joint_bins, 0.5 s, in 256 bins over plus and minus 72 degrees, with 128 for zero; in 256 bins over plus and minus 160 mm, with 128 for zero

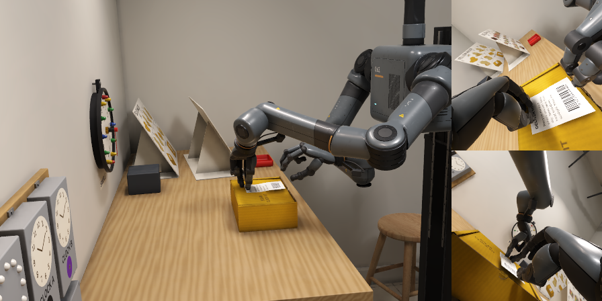R joints 31 13 -83 99 -57 -102 86, 456 67 922, 75 -22 -63, 64 -4 77, 27, tips 17 25 123, 25 68 125, 6 68 124, -13 40 67. L joints 46 38 -41 94 80 -72 -36, 582 47 891, 1 0 -100, -12 99 0, 10, tips 16 -34 123, 25 -61 125, 6 -61 125, -13 -40 67. Torso joints 643. Base. Camera 821 1446 1331, -12 -96 -23, -99 14 -5

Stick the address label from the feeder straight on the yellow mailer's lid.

114 139 135 154 117 135 110 110 128 121 128 129 135 128 128 136 128 128 128 128 127 132 130 139 128 125 135 39 129 128 128 128 129 128 128 128 128 128 128 128 128 128 128 128
